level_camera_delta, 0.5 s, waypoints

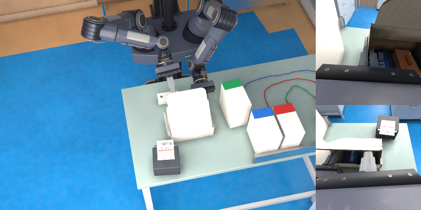R -19 1455 1079, 21 62 -76, -96 -2 -29, 0. L 141 1561 1052, 18 30 -94, -98 -1 -19, 2. Base. Camera 1659, -5 82 57, 100 6 0

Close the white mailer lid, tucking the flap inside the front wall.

R534481475534480511500 L500501500501500500498 B500499499
